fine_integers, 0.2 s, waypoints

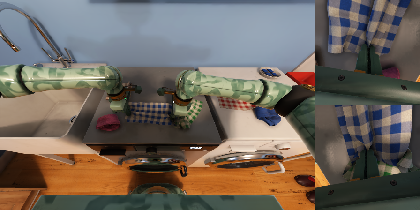R 438 -71 869, 1 16 -99, 100 -6 0, 2. L 462 144 866, -2 -11 -99, -100 5 1, 2. Base. Head 0 52. Camera 169 0 1298, 62 0 -78, 0 -100 0
43793,-7118,86949,-22046,-20675,-1752,180,46188,14443,86595,20985,-22132,1093,238,0,0,0,10,9020

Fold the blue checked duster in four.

43160,-7106,86448,-22041,-20682,-1663,1884,45500,14567,86103,20993,-22140,1076,2315,21,-77,-1,39,9017
